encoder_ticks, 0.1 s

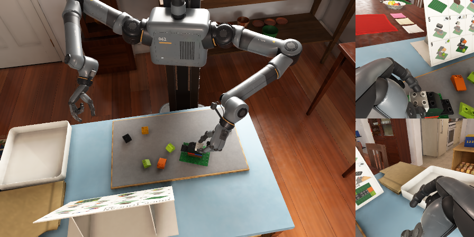R joints 64 127 -74 131 -121 31 -62, 500 -361 162, 53 41 -74, 62 -78 1, 27, tips 17 16 123, 26 76 124, 6 44 75, -13 40 67. L joints 49 86 -62 126 66 -31 84, 559 151 95, -6 -64 -77, -99 -7 13, 14, tips 16 -25 123, 25 -66 125, 6 -45 63, -14 -43 56. Torso joints 561. Base. Camera 1116 147 1029, -59 -10 -80, -12 99 -3
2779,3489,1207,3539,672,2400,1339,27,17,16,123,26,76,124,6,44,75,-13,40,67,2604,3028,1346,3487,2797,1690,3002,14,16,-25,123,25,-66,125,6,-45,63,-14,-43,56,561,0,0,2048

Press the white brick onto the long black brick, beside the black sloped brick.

2779,3488,1207,3538,673,2401,1338,27,17,16,123,26,76,124,6,44,74,-13,40,66,2604,3024,1345,3483,2795,1690,3002,1,20,-43,118,23,-48,119,6,-45,63,-13,-43,56,561,0,0,2048
